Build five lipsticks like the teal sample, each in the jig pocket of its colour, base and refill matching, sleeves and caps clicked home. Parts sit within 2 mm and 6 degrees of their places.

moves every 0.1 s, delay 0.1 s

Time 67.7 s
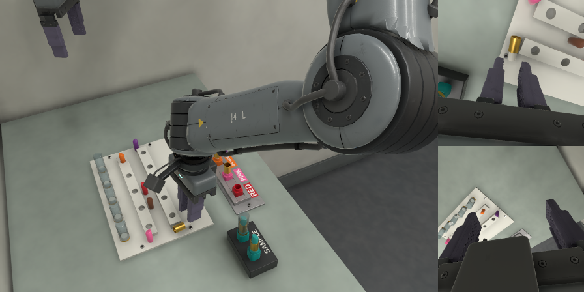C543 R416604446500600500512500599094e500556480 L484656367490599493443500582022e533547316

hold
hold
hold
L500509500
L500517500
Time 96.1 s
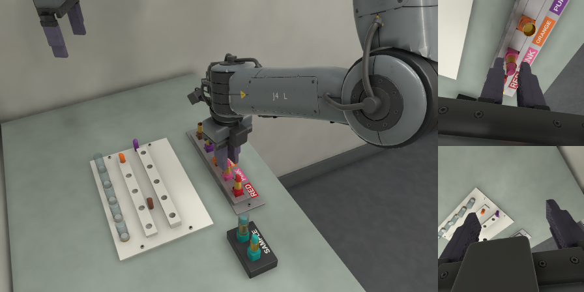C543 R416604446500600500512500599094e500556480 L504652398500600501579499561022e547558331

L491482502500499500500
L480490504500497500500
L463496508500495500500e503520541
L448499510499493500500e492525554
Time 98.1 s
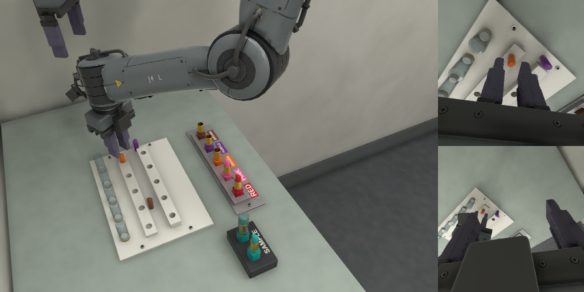C543 R416604446500600500512500599094e500556480 L441655412500600501557499582022e510569369

L501509500e492497496
L500504500
hold
hold
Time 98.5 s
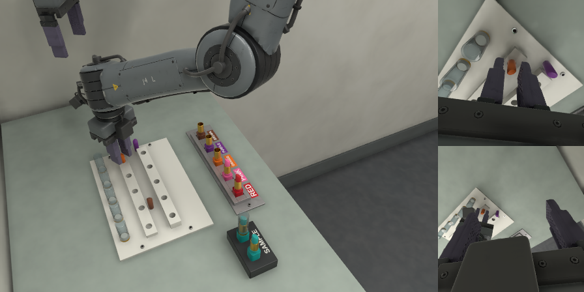C543 R416604446500600500512500599094e500556480 L441660412500600500557500582022e507568368

hold
hold
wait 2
L502487500
L507473501
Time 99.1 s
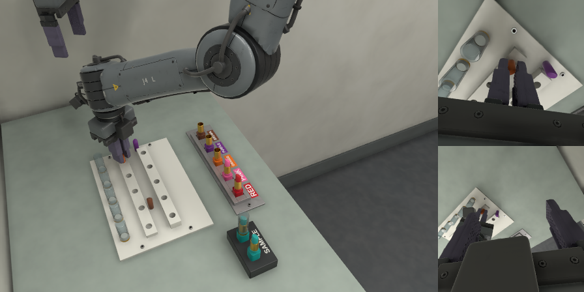C543 R416604446500600500512500599094e500556480 L441660412500600500557500582011e507568368

L522466500
L539466499
L554479498500501500500
L562493498e555501485
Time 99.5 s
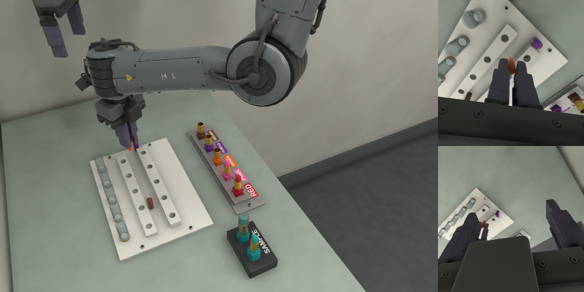C543 R416604446500600500512500599094e500556480 L450646412499600500557500582011e520571367

L566499498e552496476
L567501499500501499500e542491468
L563501499e531487462
L557501499e520485460
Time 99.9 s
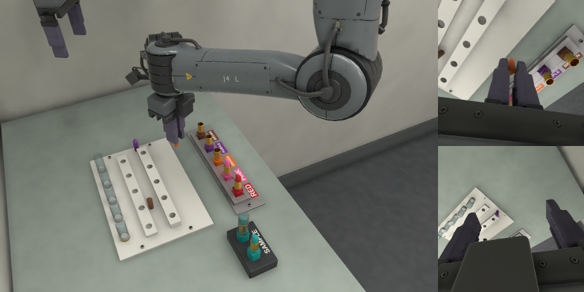C543 R417604446500600500512500599094e500556480 L478644411499600500559500581011e542570356

L544503499e508487468
L528505499500501500500e500491478
L512504500e499496490
Le500499499
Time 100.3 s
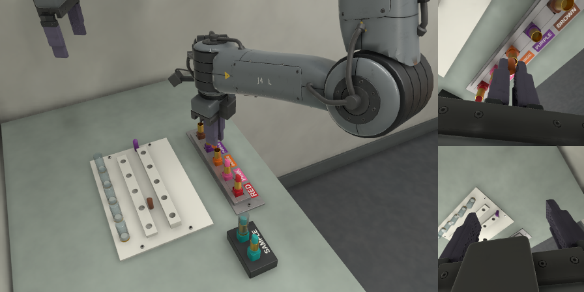C543 R417604446500600500512500599094e500556480 L498645410499600500559500581011e546564341

L500500501500500499500
hold
hold
L500502499500499500500
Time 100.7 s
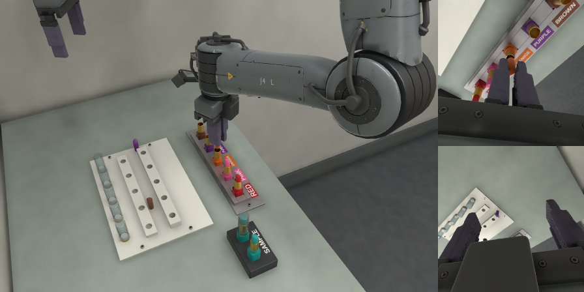C543 R416604446500600500512500599094e500556480 L499646410500600500559500580011e546564342

L500505499499498499500
L500509500
L500511501500499500500
L499511499
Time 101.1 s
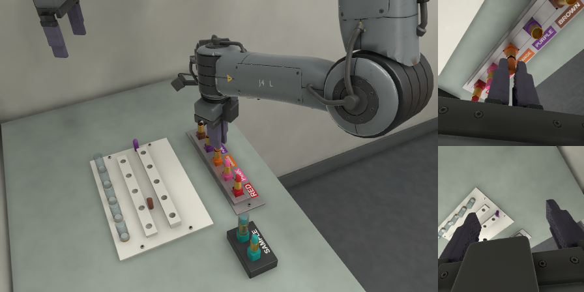C543 R416604446500600500512500599094e500556480 L499648410501600499558500582011e546564342

L499509499
L500505499
L500501500
hold
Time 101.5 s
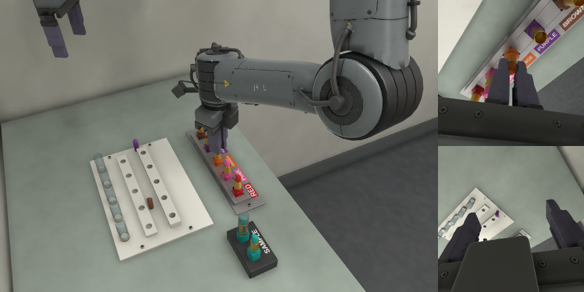C543 R416604446500600500512500599094e500556480 L499652410501600499557500582011e543564341

hold
hold
L500500500500500500511
hold
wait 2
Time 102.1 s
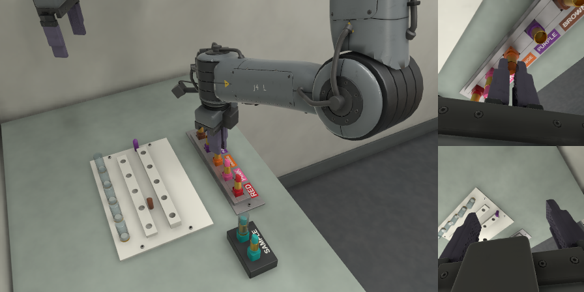C543 R416604446500600500512500599094e500556480 L499652410501600500557500582011e542564341

hold
hold
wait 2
L500488501
L499478501
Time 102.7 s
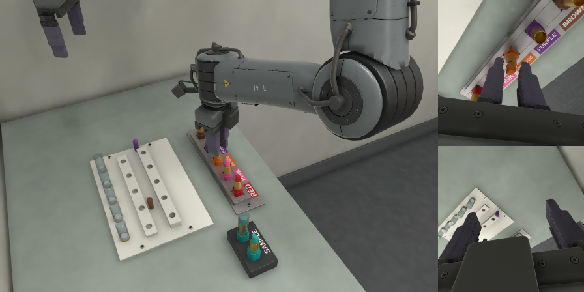C543 R416604446500600500512500599094e500556480 L499652410501600500557500582022e542564341

L491482502
L479490505
L461496510
L446499514
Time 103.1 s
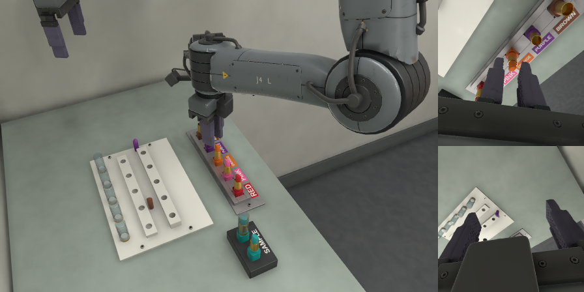C543 R417604446500600500512500599094e500556480 L494645411501600500557500582022e547566347

L437501516
L435504516500500501500e455508534
L436510516
L441516515
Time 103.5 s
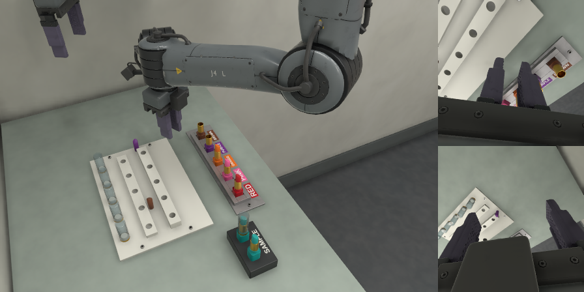C543 R416604446500600500512500599094e500556480 L468645418501600500557500582022e532572365

L455514510
L473510505
L489506502
L497502501501500501500
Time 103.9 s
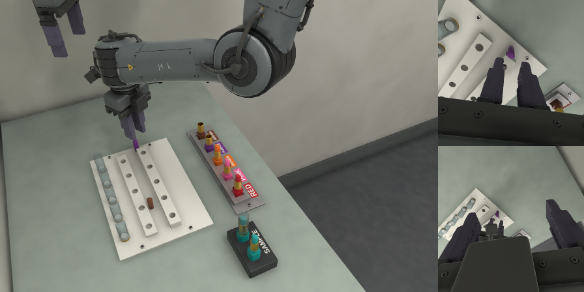C543 R416604446500600500512500599094e500556480 L448651423500600500558500582022e512570371

hold
hold
L500509500
L500518500
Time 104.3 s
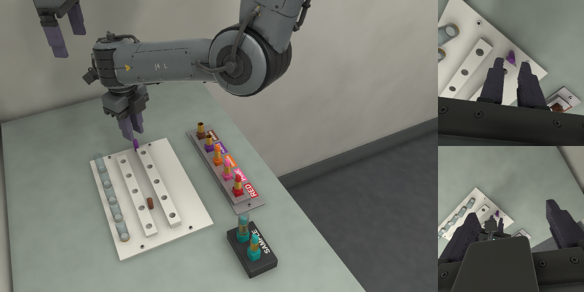C543 R416604446500600500512500599094e500556480 L447652423500600500558500582022e511570371

L500518499
L500514500500500500488
L500509500
L500504500
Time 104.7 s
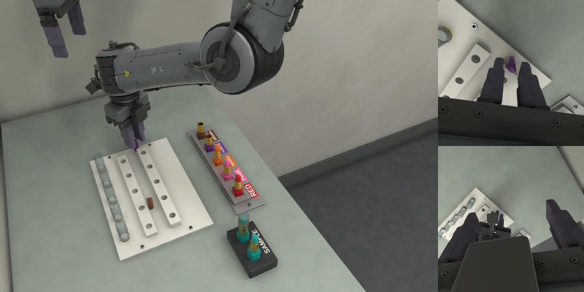C543 R416604446500600500512500599094e500556480 L447659423500600500558500582022e508569371

hold
hold
L500500500
L500500500500500500497
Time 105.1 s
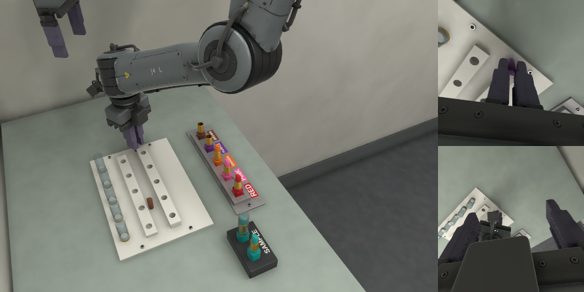C543 R416604446500600500512500599094e500556480 L447660423500600500558500582011e508568371

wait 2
L501487501500498500500e510503501
L503473501500495500500
L511466500500488500500
L518466500500479500500
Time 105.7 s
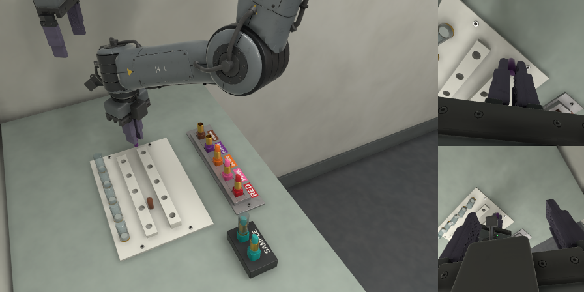C543 R416604446500600500512500599094e500556480 L448654423500600501555500584011e512570371

L525478500500470500500
L529493499500464499500
L530500499500462499500
L530500500499462500500
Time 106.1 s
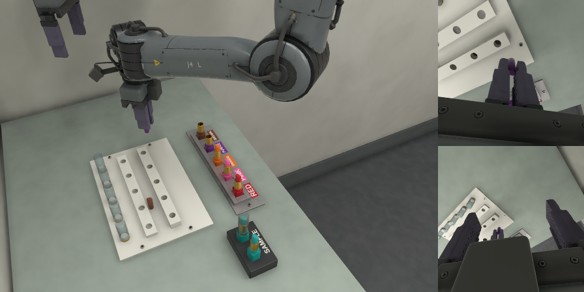C543 R416604446500600500512500599094e500556480 L458644423500600501515499599011e528572372

L530500500499463500500
L530500499500463500500
L529501499500463500500
L529501500500463500500
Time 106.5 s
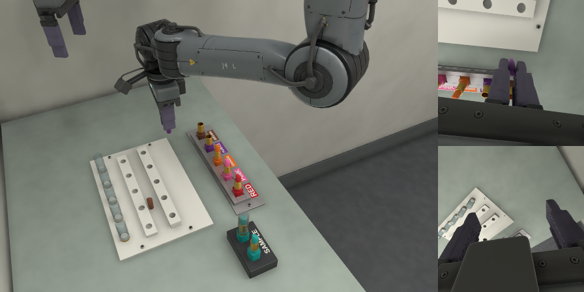C543 R416604446500600500512500599094e500556480 L471644423500600500458500591011e540572367

L529500500500463500500
L530500500500464500500
L529500499500465500500
L526501499500467500500
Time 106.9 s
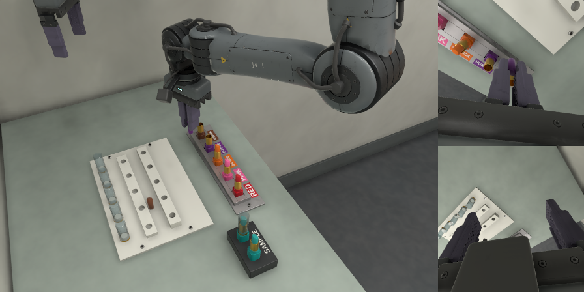C543 R416604446500600500512500599094e500556480 L484644422500600500416500554011e548570361

L519503500500475500500e510497497
L512505500500484500500
L506504501
L501502499499498499500
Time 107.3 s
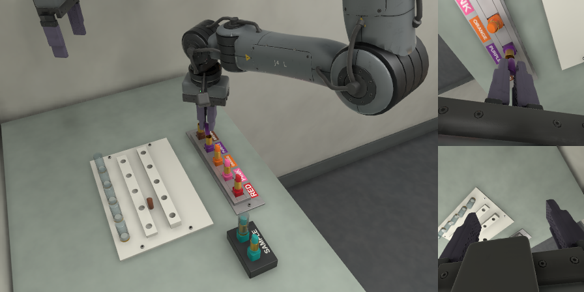C543 R417604446500600500512500599094e500556480 L493646422500600500402500518011e553568358

L499500499
L499499500500500500500
L500500500
L500501500
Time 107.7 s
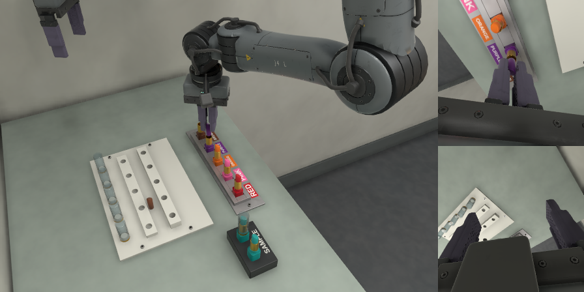C543 R416604446500600500512500599094e500556480 L493646422500600500401500516011e552568359

L499502501
L499502500
L499503500
L500507500
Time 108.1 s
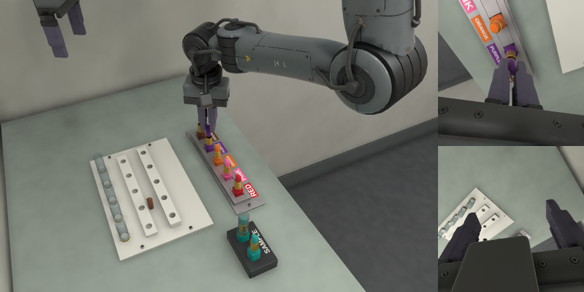C543 R416604446500600500512500599094e500556480 L493647422500600500401500516011e552568359

L500511500
L500511500
L500508500
L500505500
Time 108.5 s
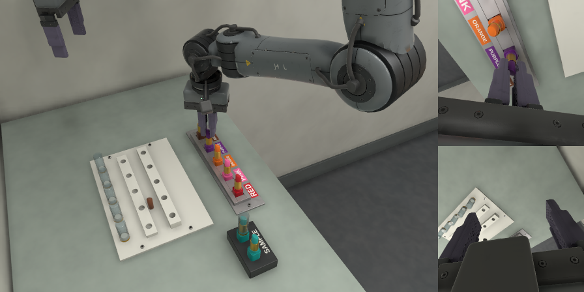C543 R416604446500600500512500599094e500556480 L493651422500600500401500516011e553569361

hold
hold
hold
L500500500500500500511
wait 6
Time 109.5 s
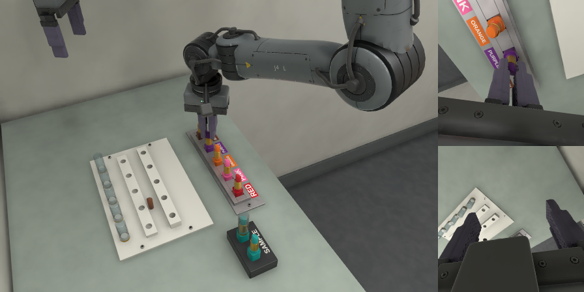C543 R416604446500600500512500599094e500556480 L493652422500600500401500516011e553569361

hold
hold
hold
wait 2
L499487498500501500500
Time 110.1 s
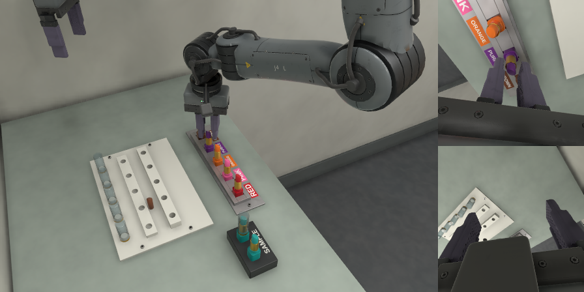C543 R416604446500600500512500599094e500556480 L493652422500600500401500516022e553569361

L496474494500502500500
L488475483500505500500
L479482471500508500500
L472490460500511500500
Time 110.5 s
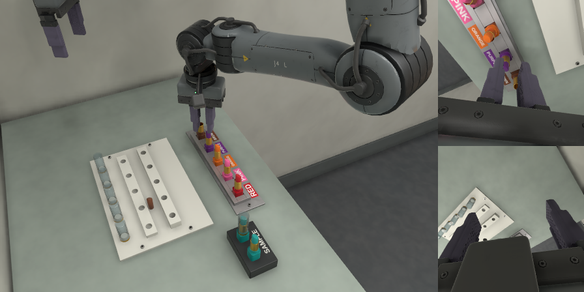C543 R416604446500600500512500599094e500556480 L489643417500600500402500522022e554568358

L468498453500514500500
L466505451500514501500
L466511450500514501500
L466518451500514500500
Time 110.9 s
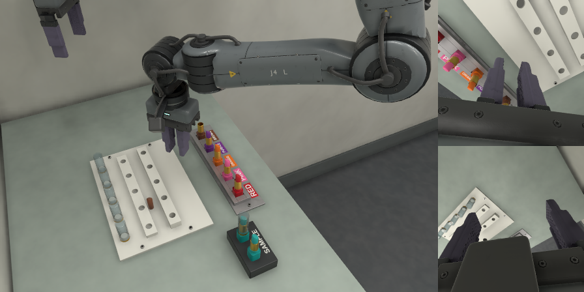C543 R417604446500600500512500599094e500556480 L475643396500600500409499541022e558568365

L469521455500513500500
L477517466499509501500
L486511479499505501500e487503499
L494506490500503501500
